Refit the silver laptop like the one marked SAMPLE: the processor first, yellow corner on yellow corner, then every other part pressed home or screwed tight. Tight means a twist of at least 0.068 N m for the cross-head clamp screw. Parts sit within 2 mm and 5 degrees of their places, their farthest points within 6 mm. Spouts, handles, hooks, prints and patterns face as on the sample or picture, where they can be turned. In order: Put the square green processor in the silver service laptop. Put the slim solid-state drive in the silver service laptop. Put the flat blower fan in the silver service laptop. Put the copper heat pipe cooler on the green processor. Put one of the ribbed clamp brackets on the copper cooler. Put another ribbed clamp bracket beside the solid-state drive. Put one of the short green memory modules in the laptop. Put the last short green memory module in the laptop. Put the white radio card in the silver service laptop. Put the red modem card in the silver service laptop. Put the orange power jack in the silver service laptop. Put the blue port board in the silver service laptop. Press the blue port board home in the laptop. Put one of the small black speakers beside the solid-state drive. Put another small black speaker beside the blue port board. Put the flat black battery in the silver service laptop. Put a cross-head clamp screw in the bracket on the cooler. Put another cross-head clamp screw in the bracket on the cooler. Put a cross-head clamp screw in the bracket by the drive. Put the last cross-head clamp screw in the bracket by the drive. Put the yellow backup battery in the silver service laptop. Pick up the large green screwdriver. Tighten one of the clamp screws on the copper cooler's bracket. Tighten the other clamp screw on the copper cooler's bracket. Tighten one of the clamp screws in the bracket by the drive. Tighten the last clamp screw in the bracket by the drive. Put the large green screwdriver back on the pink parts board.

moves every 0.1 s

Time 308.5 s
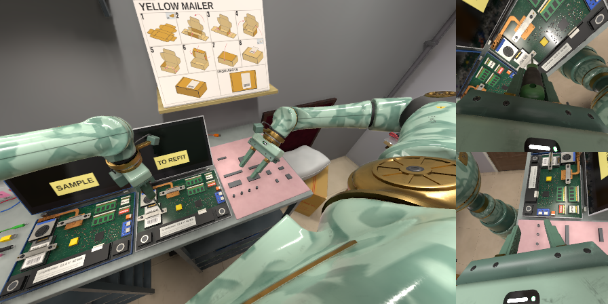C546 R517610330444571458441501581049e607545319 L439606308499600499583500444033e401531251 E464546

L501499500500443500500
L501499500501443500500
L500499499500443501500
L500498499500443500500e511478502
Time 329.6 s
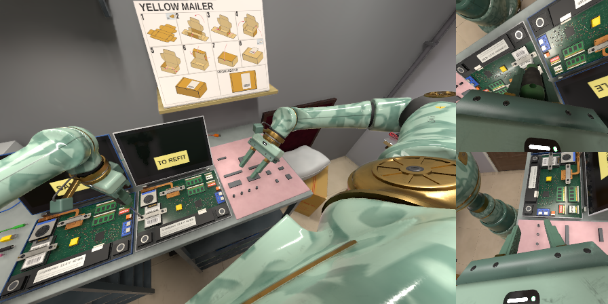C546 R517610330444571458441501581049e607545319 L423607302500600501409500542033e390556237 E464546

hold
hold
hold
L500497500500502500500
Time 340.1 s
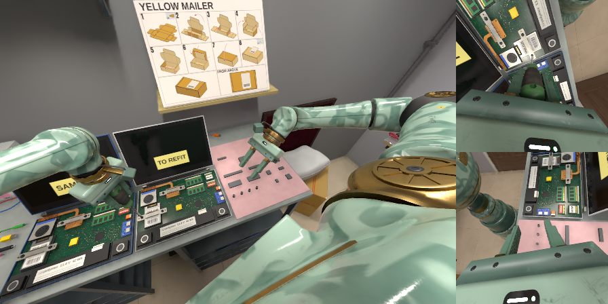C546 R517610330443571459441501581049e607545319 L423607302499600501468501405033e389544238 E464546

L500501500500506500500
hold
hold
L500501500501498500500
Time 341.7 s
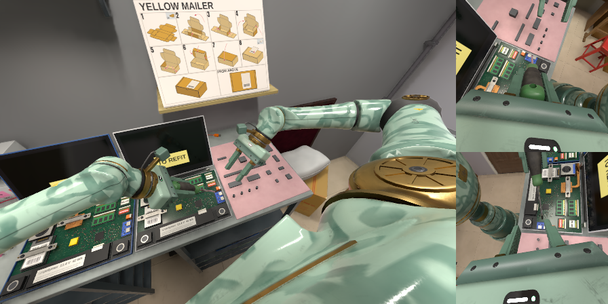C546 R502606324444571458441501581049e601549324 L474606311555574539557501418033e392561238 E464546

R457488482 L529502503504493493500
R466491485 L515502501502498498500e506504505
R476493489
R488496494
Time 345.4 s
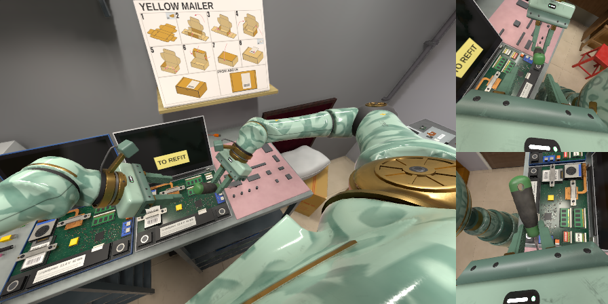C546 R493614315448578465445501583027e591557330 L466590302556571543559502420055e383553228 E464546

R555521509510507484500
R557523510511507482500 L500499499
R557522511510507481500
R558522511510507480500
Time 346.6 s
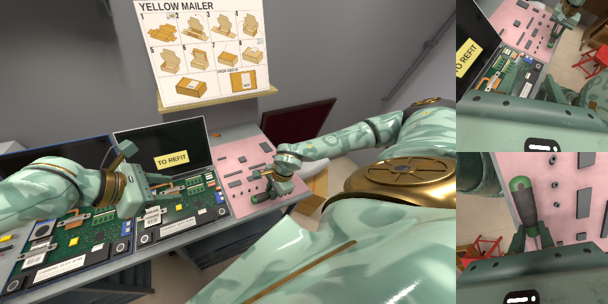C546 R544641325496600498464500593027e607548318 L466590302556571542559502419055e383553228 E464546

hold
R500502500
R499505500
R499507499
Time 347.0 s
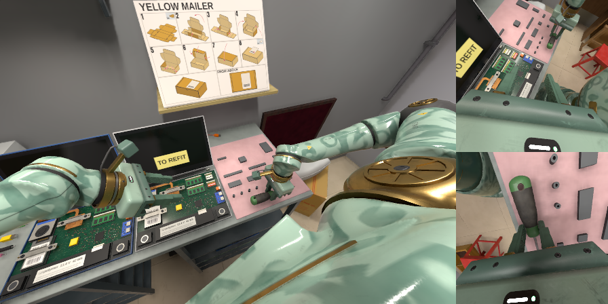C546 R543642325496600498464500593027e607549319 L466590302556571542559502419055e383553228 E464546

R499507499
R500506499
R500504499
hold
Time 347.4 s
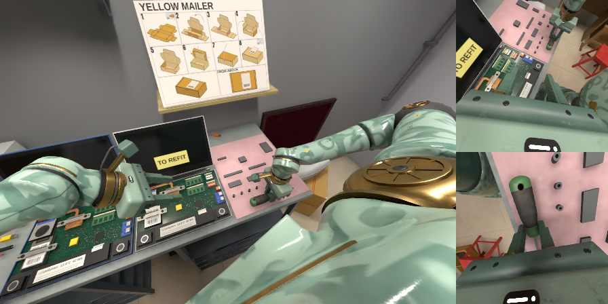C546 R543645324496600498464500593027e606550319 L466590302556571542559501419055e383553228 E464546

R500500500500500501510
hold
R501500500500500500500
hold
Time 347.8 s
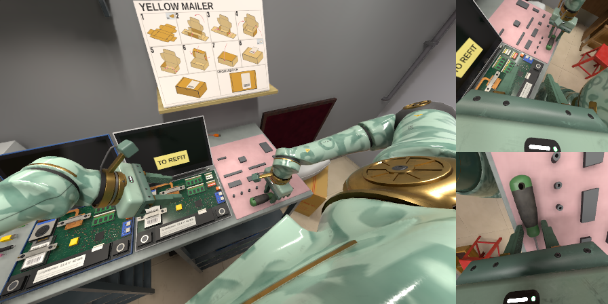C546 R543645325495600498464500593037e606550319 L466590302556571542559502419055e383553228 E464546

hold
hold
R500488499
R500475500
R499462505
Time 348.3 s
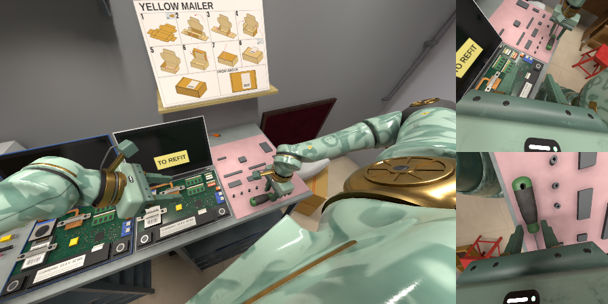C546 R543640325495600498464500593037e608548318 L466590302556571542559501419055e383553227 E464546

R499455510
R499461511
R499472509
R499485505
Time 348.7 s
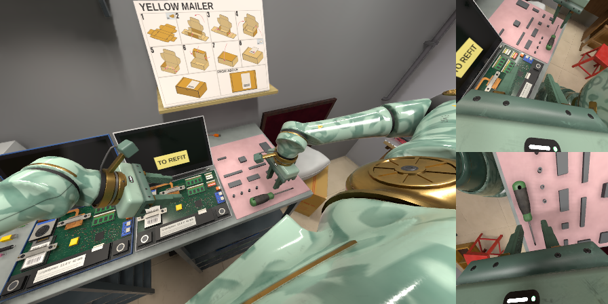C546 R543624329495600498464500593037e611541315 L466590302556571542559501419055e383553228 E464546

hold
hold
hold
hold
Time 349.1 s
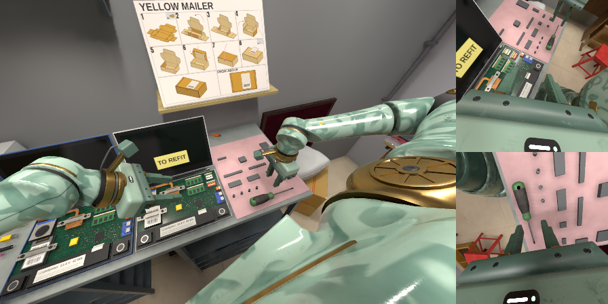C546 R543622329495600498464500593037e611541315 L466590302556571542559501419055e383553228 E464546

hold
hold
hold
hold
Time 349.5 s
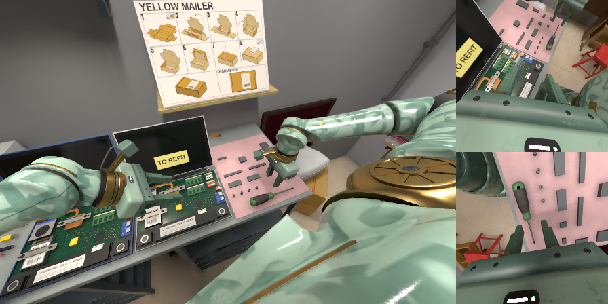C546 R543622329495600498464500593037e611541315 L466590302556571542559502419055e383553228 E464546

done
